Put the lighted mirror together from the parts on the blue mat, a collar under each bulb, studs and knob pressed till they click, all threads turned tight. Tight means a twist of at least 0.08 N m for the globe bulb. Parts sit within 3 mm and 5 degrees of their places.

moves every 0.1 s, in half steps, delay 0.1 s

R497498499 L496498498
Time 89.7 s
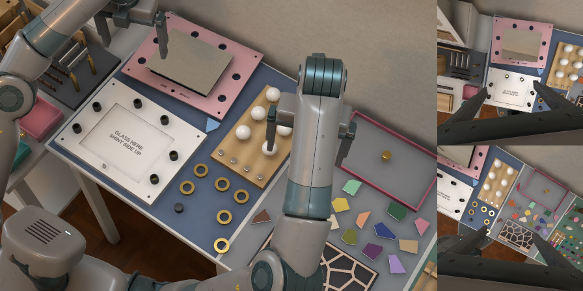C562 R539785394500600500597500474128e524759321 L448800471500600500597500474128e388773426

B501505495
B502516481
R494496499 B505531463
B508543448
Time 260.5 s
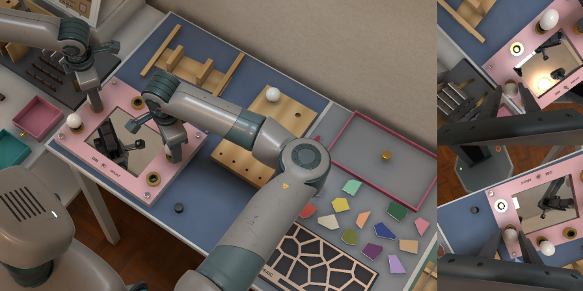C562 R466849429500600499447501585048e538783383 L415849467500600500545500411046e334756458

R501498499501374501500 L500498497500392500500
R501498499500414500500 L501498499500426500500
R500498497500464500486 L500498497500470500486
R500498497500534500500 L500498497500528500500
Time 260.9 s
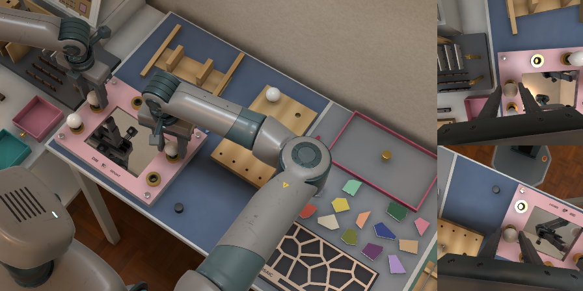C562 R466849429500600499406500533048e538781383 L415849467500600500586500450044e335755458

R500500497500588500500 L500498497500576500500
R500500497500622500500 L500498497500604500500e501504501
R500500497500632500500 L500498497500612500500
R500500497500634500500e501506499 L500498497500614500500
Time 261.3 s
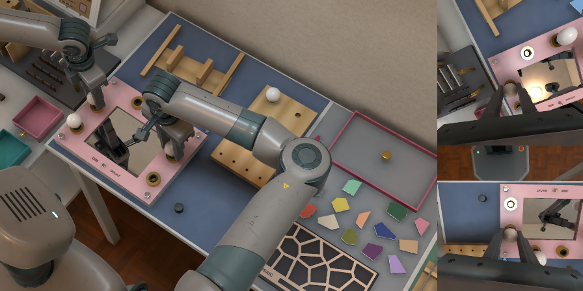C562 R466849429500600499443500582037e538783383 L415849467500600500549500413036e334756458

R500500497500634500500 L499498499500614500500
R500500497500634500500 L499498499500614500500e501504501
R500500497500634500500 L499498499500614500500
R500500497500634500500 L500498500500614500500
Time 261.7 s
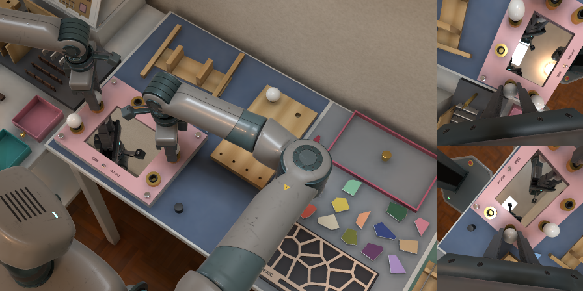C562 R466849429499600500523500597037e538784383 L415849467500600500480500402036e334756458

R500500497500634500500 L500498500500616500500e501502501
R500500497500634500500 L499498501501614501500
R499500499500634500500 L499498501501614501500
R499500499500634500500e497510500 L499498501501614501500e501504501
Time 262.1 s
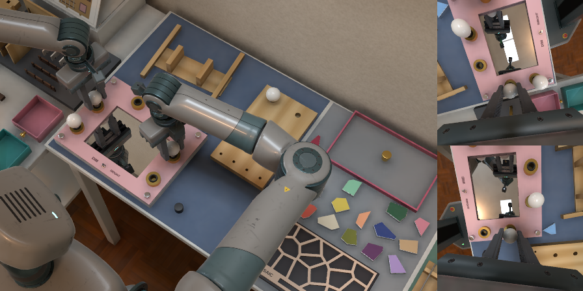C562 R466849429500600500582500557037e538786383 L415849467500600500426500433036e334757458

R500500497500634500500 L499498501501614499500
R501500499500634500500 L500498500501614499500
R501500499500634500500 L500498500500614500500e506504503
R501500499500634500500 L501498501501614499500
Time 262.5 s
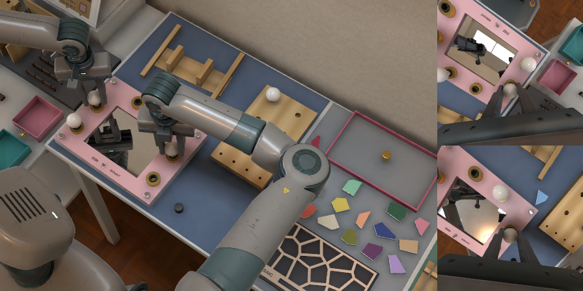C562 R466849429500600500597500477037e537788383 L415849467500600500400500498036e333758458

R501500499500634500500 L501498501501614499500e504500501
R501500499500634500500 L501498501501614499500
R501500499500634500500e499514499 L501498501501616499500
R501500499500634500500 L503498500501616499500
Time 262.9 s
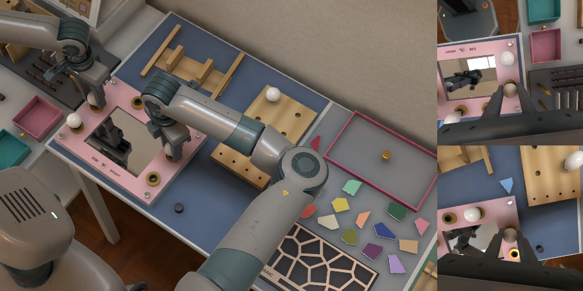C562 R466849429500600500539500408037e537791383 L415850467500600499429501570036e333758458

R501500499500626500500 L503498500501608499500e501502501
R501500499500588500500 L503498500500574500500
L503498500500536500500
hold
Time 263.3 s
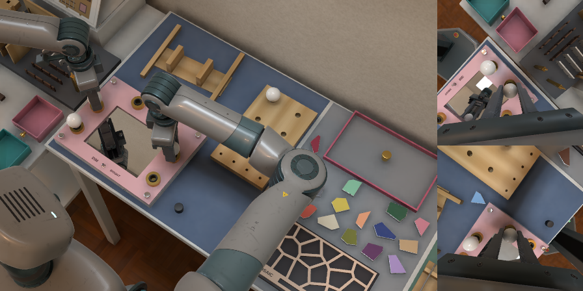C562 R466849429500600500483500401037e536793383 L414850467500600499471501596036e333759458

R501500499500502500500
hold
R501500499500492500510 L503498500500494500511
R501500499500454500500 L503498500500460500500
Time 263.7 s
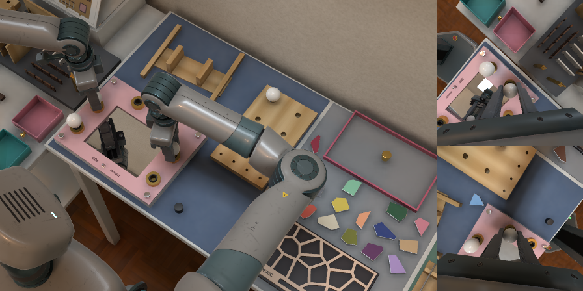C562 R466849429500600500481500402037e536793383 L414850467500600499473501596036e333759458

R501500499500410500500 L503498500500422500500
R500498497500378500500 L500498497501396499500e503498500
R498496496500368500500 L500498497501386499500
R498496496501366501500 L500498497500386500500
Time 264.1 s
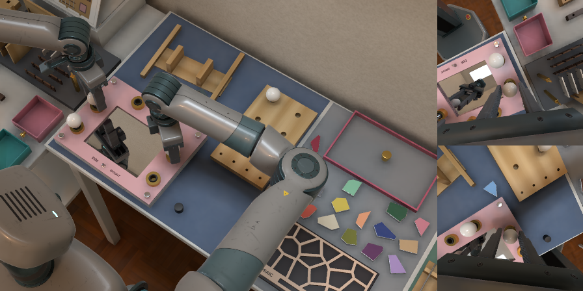C562 R467850429500600500535500406047e536792383 L415850467500600500432501573047e334759458

R500498497501366501500e506480500 L500498497500386500500e504498501
R503498497500366500500 L501498499500386500500
R503498497500366500500 L503496497500386500500
R500498497500366500500 L500496497500386500500e504498501
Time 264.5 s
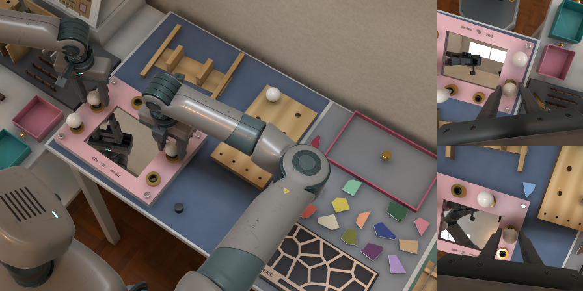C562 R466849429500600500593500463047e537788383 L415850467501600500401501511047e333758458

R500498497500366500500 L500498497500386500500
R500498497500366500500 L500498497501384501500e509492502
R500498497500366500500 L500498497500384500500
R500498497500366500500 L501496499500386500500
